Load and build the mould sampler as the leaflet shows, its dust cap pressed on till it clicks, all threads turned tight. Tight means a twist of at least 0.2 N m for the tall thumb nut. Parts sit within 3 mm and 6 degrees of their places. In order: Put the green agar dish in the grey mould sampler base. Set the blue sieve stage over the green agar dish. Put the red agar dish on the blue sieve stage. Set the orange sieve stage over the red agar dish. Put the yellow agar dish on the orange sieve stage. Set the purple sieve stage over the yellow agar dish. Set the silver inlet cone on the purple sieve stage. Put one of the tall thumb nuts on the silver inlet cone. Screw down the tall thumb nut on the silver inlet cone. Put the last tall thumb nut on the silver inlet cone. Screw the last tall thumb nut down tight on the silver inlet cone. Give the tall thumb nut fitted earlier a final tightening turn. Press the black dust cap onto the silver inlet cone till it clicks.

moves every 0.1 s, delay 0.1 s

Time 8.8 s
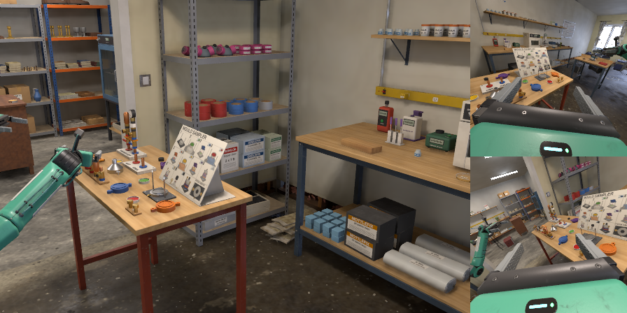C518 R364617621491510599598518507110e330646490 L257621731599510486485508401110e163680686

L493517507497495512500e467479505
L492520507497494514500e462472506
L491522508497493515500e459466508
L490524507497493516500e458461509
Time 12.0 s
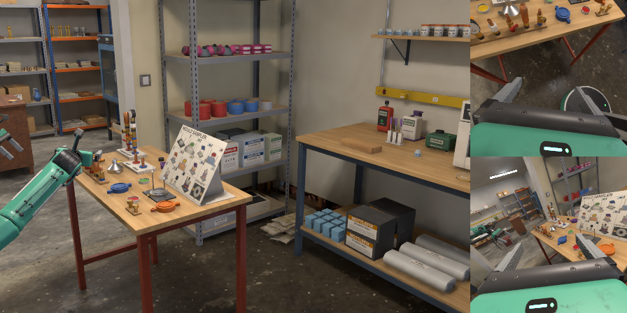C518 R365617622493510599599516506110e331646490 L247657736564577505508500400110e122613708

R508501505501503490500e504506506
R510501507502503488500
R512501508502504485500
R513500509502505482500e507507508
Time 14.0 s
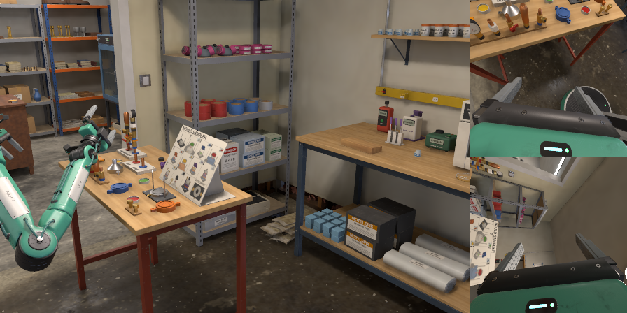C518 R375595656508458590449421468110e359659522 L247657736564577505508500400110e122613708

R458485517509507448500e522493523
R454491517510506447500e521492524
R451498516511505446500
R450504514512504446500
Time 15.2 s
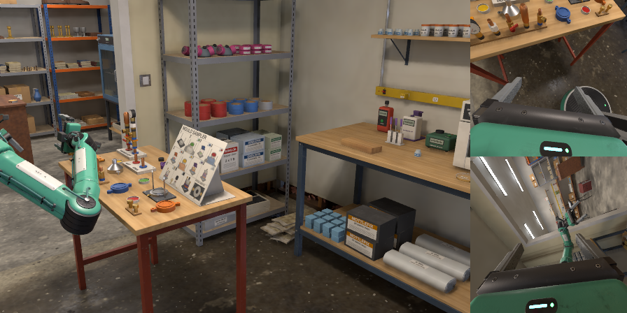C518 R323616675429500571496600496110e384643549 L247657736564577505508500400110e122613708

R499546504509494454500e513480512
R506545503508493456500e513479511
R512543502507493459500e511481509
R517539502506492462500e509483509
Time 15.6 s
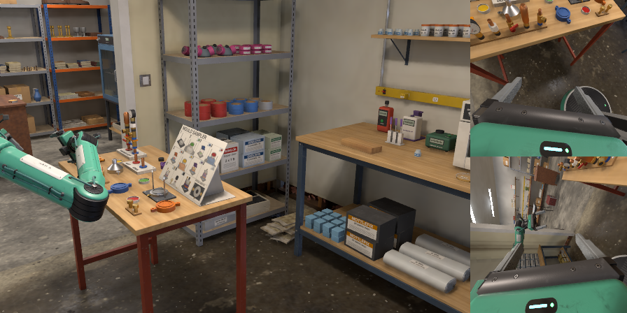C518 R324635677435536566557582511110e389635554 L247657736564577505508500400110e122613708

R521534502505492464500e508484508
R523530501504493466500e507485507
R525526500503493469500e506486506
R525521500502494472500e506486505
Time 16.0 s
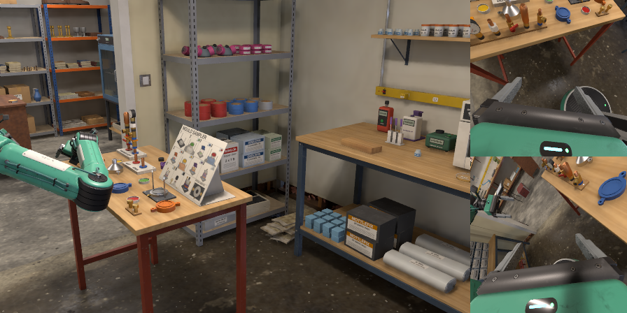C518 R333647678450559564585548522110e391630556 L247657736564577505508500400110e122613708

R525517500501495475500e505489505
R523514499501495479500e503491504
R521511499500496482500e503492503
R517508499500497485500e502494504
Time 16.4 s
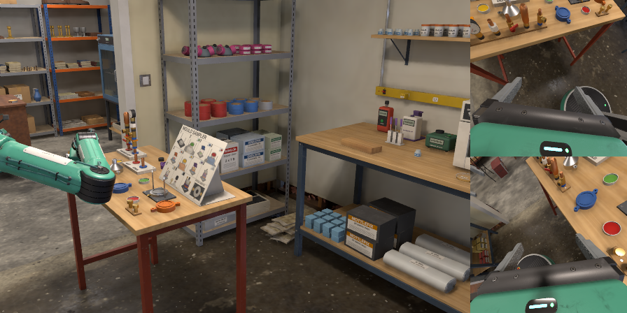C518 R343655678468572562594516530110e393625557 L247657736564577505508500400110e122613708

R513505499500497488500e502495503
R510503499500498491500
R507501499500499495500
hold
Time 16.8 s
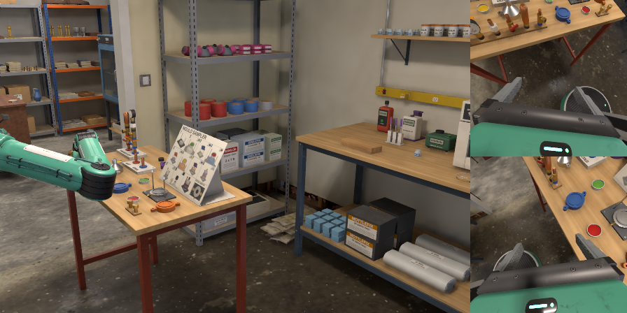C518 R349657678478576561594501533110e394623558 L247657736564577505508500400110e122613708

hold
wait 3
R499499498
hold
R499499498
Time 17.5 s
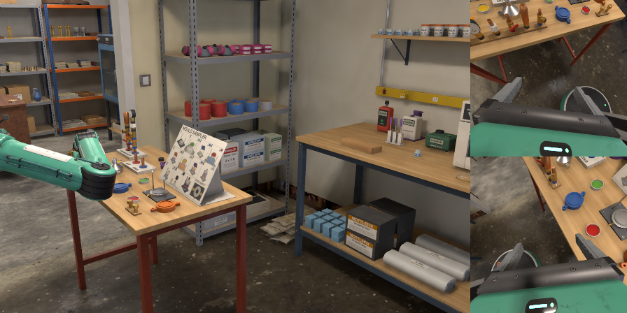C518 R349657678478577561594501533110e394622558 L247657736564577505508500400110e122613708

hold
hold
hold
B502503498
B506509492
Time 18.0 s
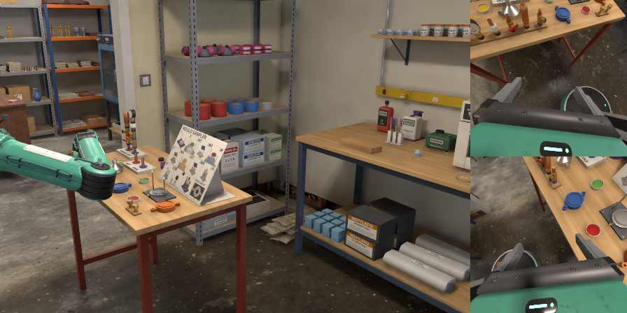C518 R349657678478577561594501533110e394622558 L247657736564577505508500400110e122613708

B511518485
B516527477
B521535471
B526541465
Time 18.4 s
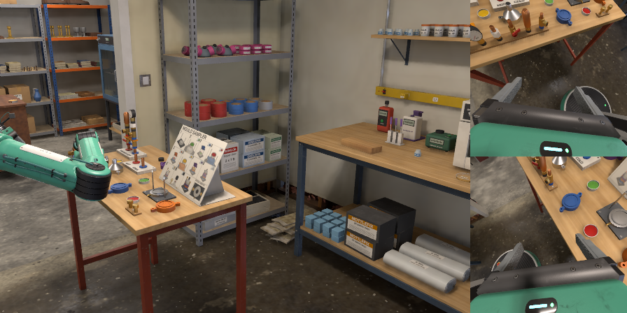C518 R350657681481576562596501528110e390622559 L251656745564577502503500400110e125613721

R499499500500500499500 B530547460
B533552456
B536555453
B538558450
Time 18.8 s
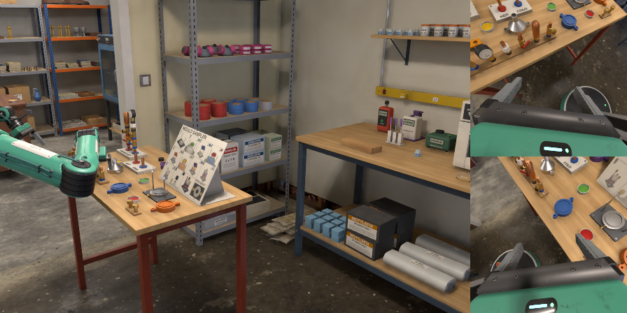C518 R353657692491577564599500515110e374622566 L264656769564577493489500401110e136613765

B538558449
B538559449
B538557451
B536555453
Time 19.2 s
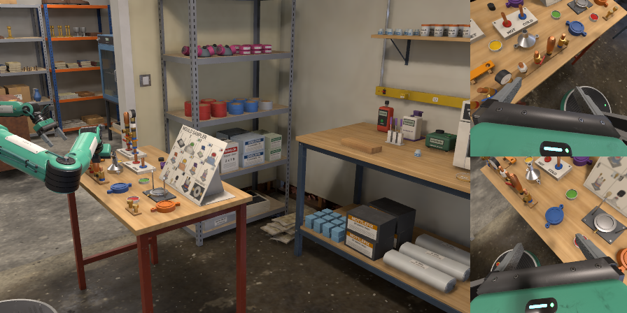C518 R358657703500577564600500500110e360622575 L281657792562577484474500403110e154613807

B532550457
B529546461
B525539466
B520532472
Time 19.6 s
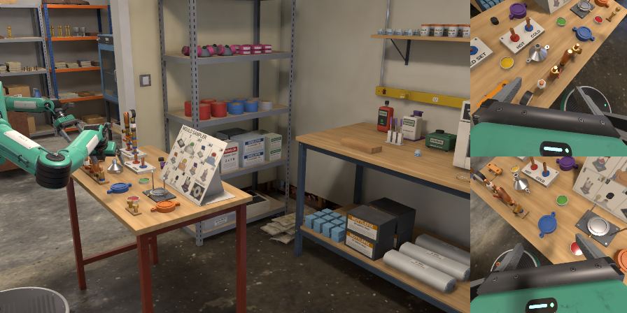C518 R362657710507577564599500489110e352622581 L296657807560577477464500407110e169613832

B515525479
B510516487
B505507494
hold
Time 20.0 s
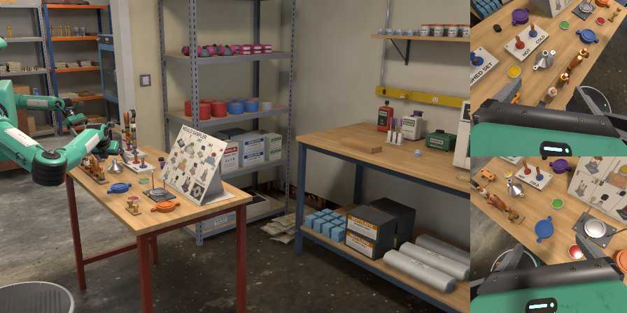C518 R365657714511577563599500484110e347622586 L304657814558577474459500409110e180613848

L499498497500500500500
L499499499
hold
hold
